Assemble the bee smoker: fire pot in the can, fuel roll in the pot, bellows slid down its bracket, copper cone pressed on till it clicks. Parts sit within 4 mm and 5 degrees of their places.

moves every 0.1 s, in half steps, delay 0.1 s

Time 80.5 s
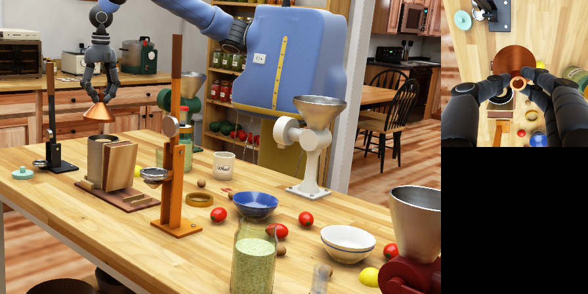C515 R407580674500600500572499569012t500483675i515520678m485516677e415472779

R545496408e560516406
R541496419e560516415
R535494432e553520427
R524498454e537520447
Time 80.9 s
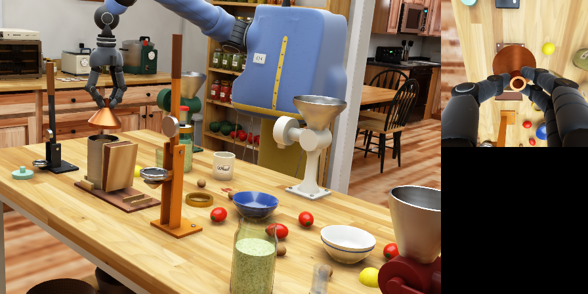C515 R416580655500600501572499569012t500483675i515520678m485516677e428475761

R515498473
R508498486
R507496492t500525488i500475489
hold
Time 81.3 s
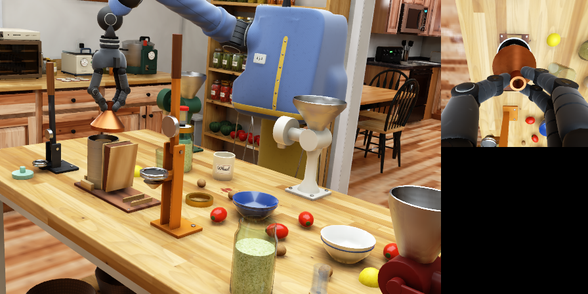C515 R418580649500600500572500569012t500483675i515520678m485516677e431476757

hold
hold
hold
R495502507501500497500
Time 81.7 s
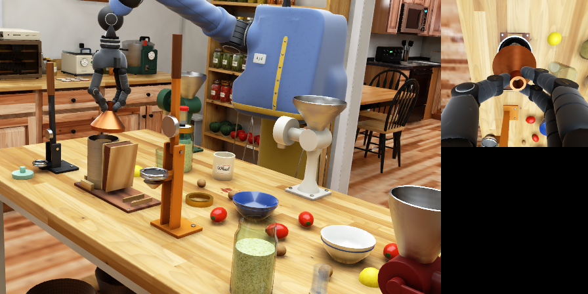C515 R418580648500600500572500569012t500483675i515520678m485516677e431476757

R486510512503500494500
R479518516505500493500
R478522515505500493500
R488520511503500494500
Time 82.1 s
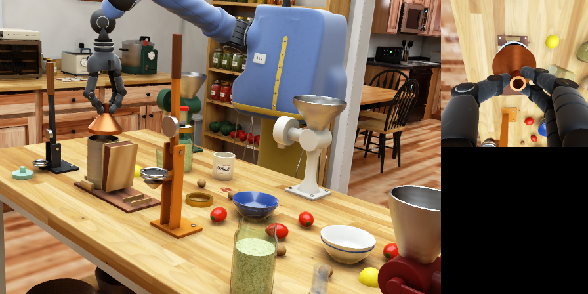C515 R414584651506600503572494569012t500483675i515520678m485516677e429480757

R497516506
R502506503
hold
hold
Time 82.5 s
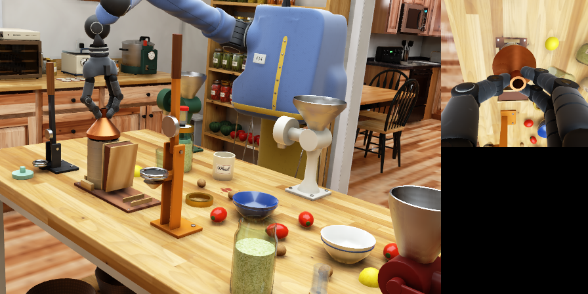C515 R413587652507600503572493569012t500483675i515520678m485516677e429481757

R503500501
R503504501
R504508502
R504508502
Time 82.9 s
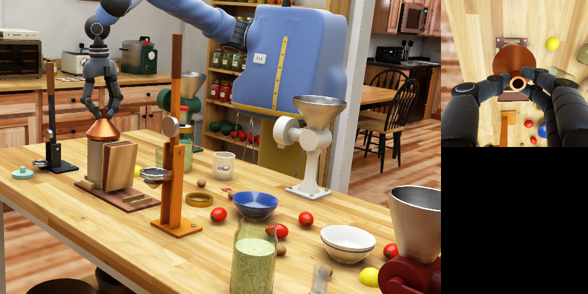C515 R413588652507600503572493569012t500483675i515520678m485516677e428482757

R504506502
R503506501
R503506501
R504508502
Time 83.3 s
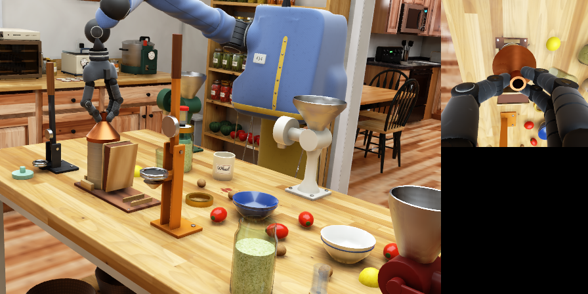C515 R413591652507600503572493569012t500483675i515520678m485516677e428483756

R504508502
R503506501
R503508501
R504514502
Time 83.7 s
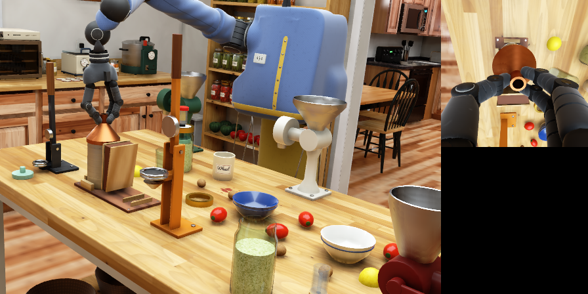C515 R413592652507600503572493569012t500483675i515520678m485516677e428484756

hold
R501514502t500525487i500477491
hold
R501498502
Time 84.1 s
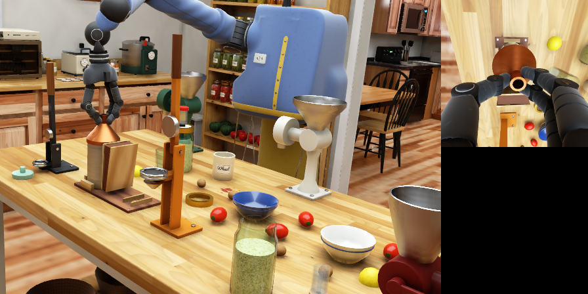C515 R413592652507600503572493569012t500484675i515520678m485516677e428485756

hold
R502498503
hold
hold
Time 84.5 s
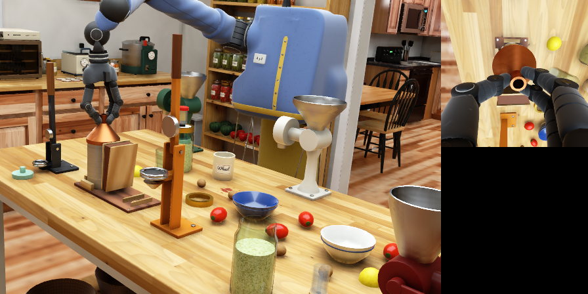C515 R413592652507600504572492569012t500484675i515520678m485516677e428484756

hold
R500496504
R500494504
hold
R501494502
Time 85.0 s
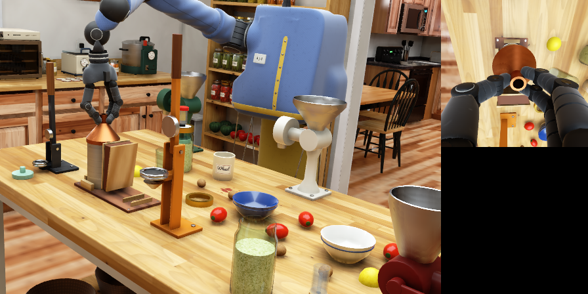C515 R413592652507600504572493569012t500484675i515520678m485516677e427484756

hold
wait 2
R504480502
R504464502
R504452502
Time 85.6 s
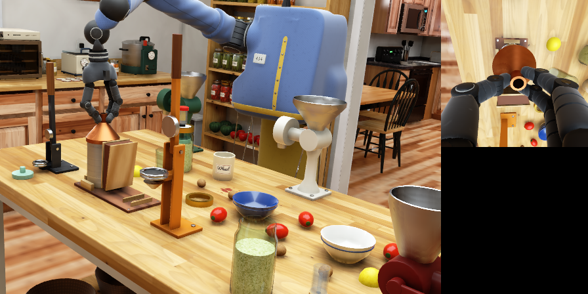C515 R412588652507600503572493569011t500484675i515520678m485515677e428483757

R507450501e524476486
R517452493e536472478
R526460485e537484472
R530478483e530502472
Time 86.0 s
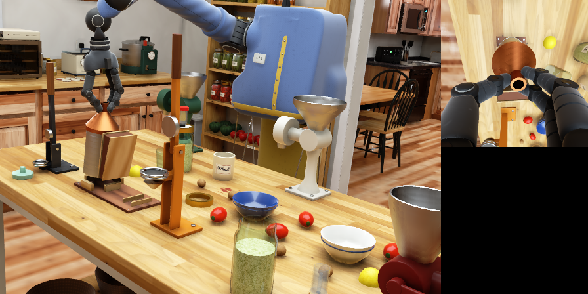C515 R415580650507600503572493569011t500484675i515520678m485515677e433476756

R526490485e521510477
R517494493e512510481
Re506510487
hold
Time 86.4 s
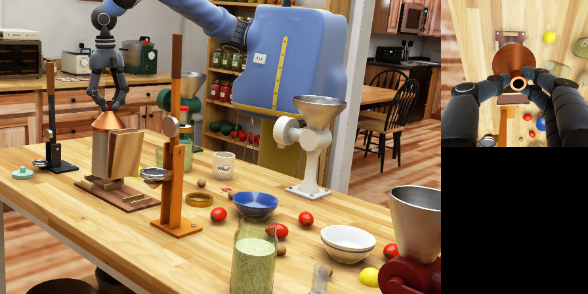C515 R418580648507600504572493569011t500484675i515520678m485514677e434476754

hold
hold
R507492501499500498500
hold
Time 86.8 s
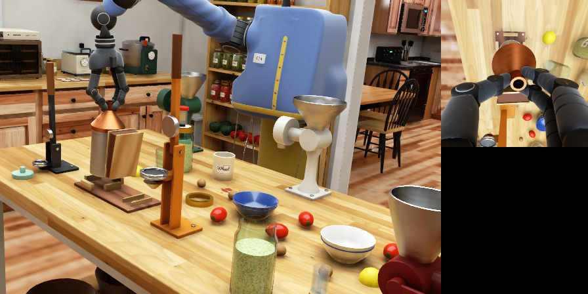C515 R418580648507600503572493569011t500484675i515520678m485514677e434476754

R501494502
hold
hold
Rt500525488i500475490
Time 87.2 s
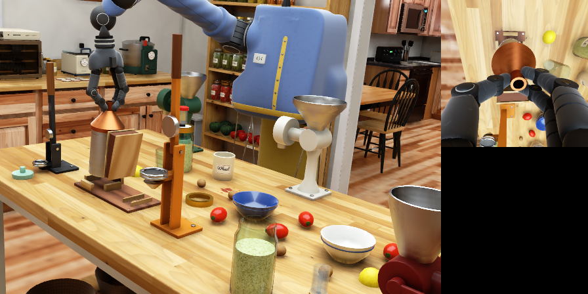C515 R418580648507600503572492569011t500484675i515520678m485514677e434476754

hold
hold
hold
hold
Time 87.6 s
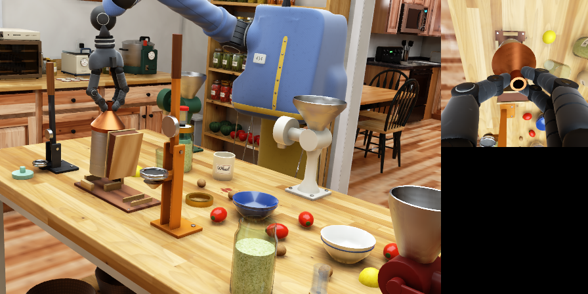C515 R418580648507600503572493569011t500484675i515520678m485514677e434476754

R502496503
R498500505
R497504506
R497504506
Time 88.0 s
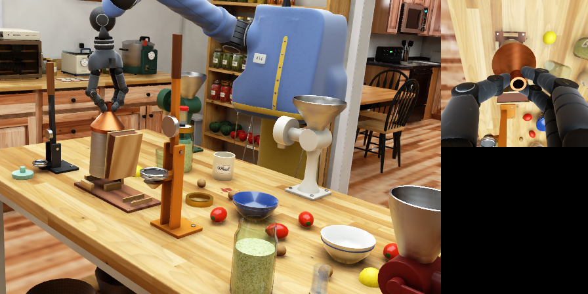C515 R417582649507600503572493569011t500484675i515520678m485514677e433477755

R498504505
R500504504
R502504503
R504504502
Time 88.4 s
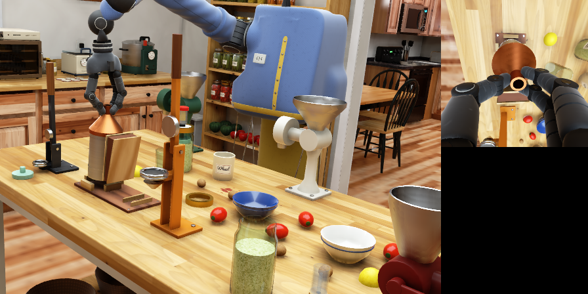C515 R416584649507600503572492569011t500484675i515520678m485514677e432478755

hold
hold
hold
hold
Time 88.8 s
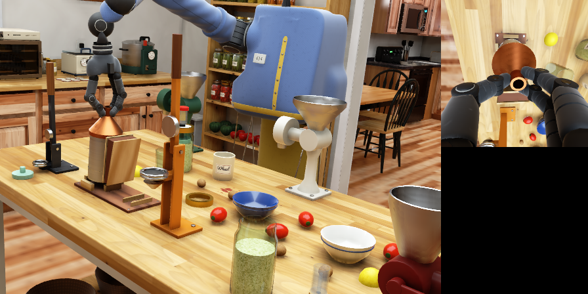C515 R416585649507600503572493569011t500484675i515520678m485514677e432479755

hold
R505492502
hold
hold
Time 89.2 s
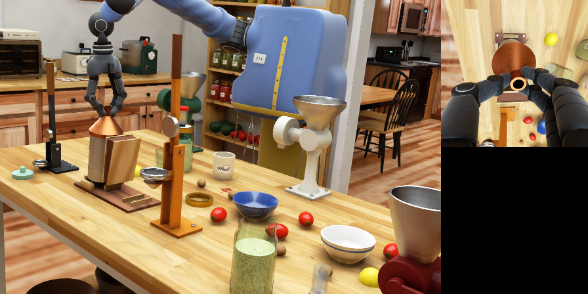C515 R416585649507600503572493569011t500484675i515520678m485514677e432478755

hold
hold
hold
hold
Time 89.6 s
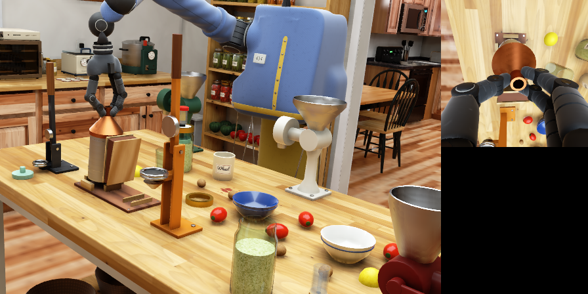C515 R416585649507600503572493569011t500484675i515520678m485514677e432478755

hold
hold
R501494502
R499494503
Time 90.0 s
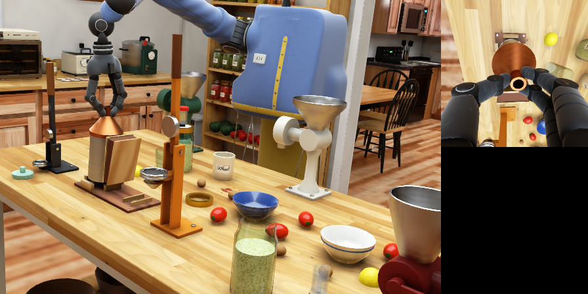C515 R416585649507600503572493569011t500484675i515520678m485514677e432479755

R499494503
R501496502
R503498501
R504500502
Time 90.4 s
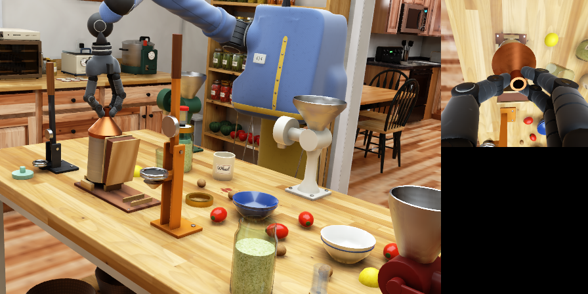C515 R416586649507600503572492569011t500484675i515520678m485514677e432479755

R504500502
R504500502
R504500502
R504492502
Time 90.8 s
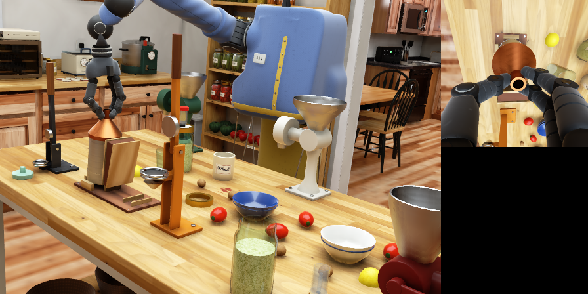C515 R416587650507600503572493569011t500484675i515520678m485514677e431480755

hold
hold
R504492500
hold
hold
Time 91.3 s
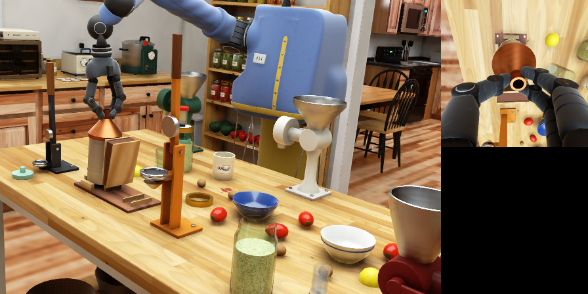C515 R416587649507600503572492569011t500484675i515520678m485514677e431480755

hold
R502492503
R500494504499500498500
R499494503498500497500
R499494503
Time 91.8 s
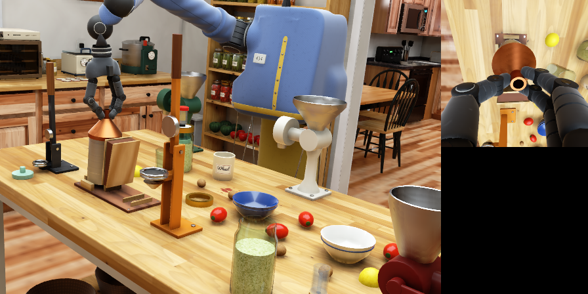C515 R415587650508600503572492569011t500484675i515520678m485514677e430480755

R500492504498500497500
R500492504
R500494504496500498500
R502494503
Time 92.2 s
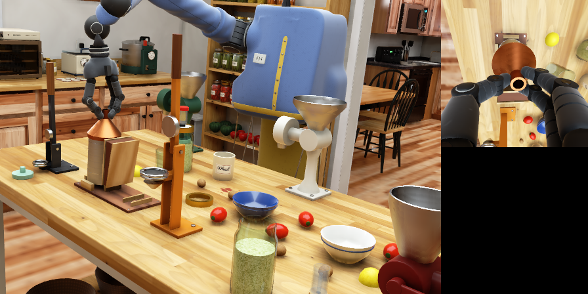C515 R414587650510600502572492569011t500484675i515520678m485514677e428481757

R498494505498500497500
R500494504
R500496504498500497500
R500496504
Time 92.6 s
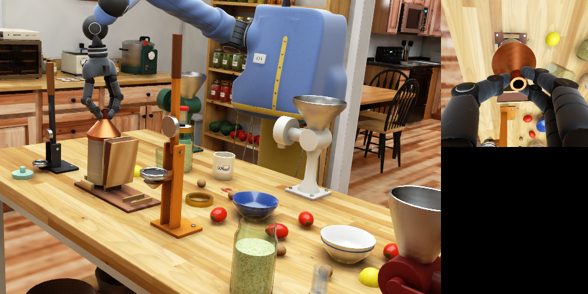C515 R414588651511599501572491569011t500484675i515520678m485514677e427481759

R498496505
R502498503499500498500
R503500501
R503502501
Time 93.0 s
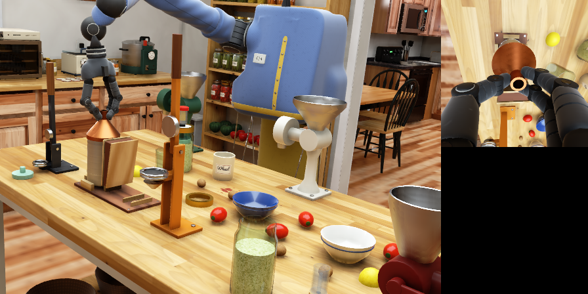C515 R413589651513599500572491569011t500484675i515520678m485514677e426482759

R504502502
R504500502497500499500
R504500502
R502500503
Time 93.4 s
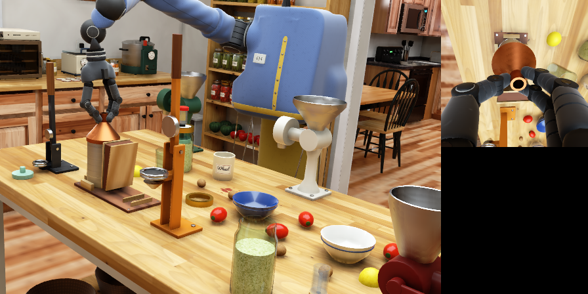C515 R413591651513599499571491569011t500484675i515520678m485514677e424483760

R503500501
R503498501
R504498502
hold
R503492501
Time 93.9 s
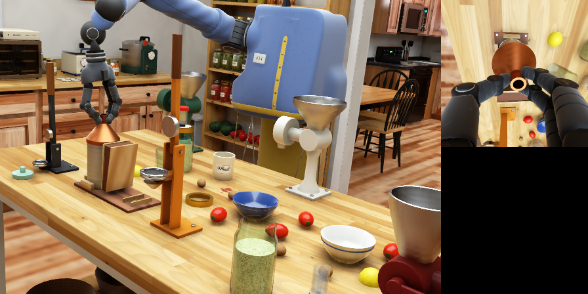C515 R413592651513599499571491569011t500484675i515520678m485514677e424484760

hold
hold
Rt500524488i500475489
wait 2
R505496502
R505502502500500500500t500519492i500481493m500487495
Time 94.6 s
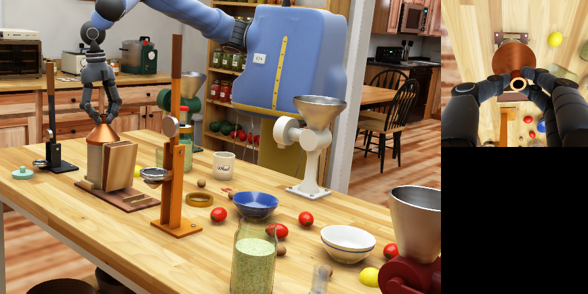C515 R413592651513599499571491569011t500484675i515520678m485514677e424484760

Rt500506498i500493498m500496499
Rt500499500i500501500m500501500
Rt500498500i500502500m500502500
Rt500497500i500503500m500503500
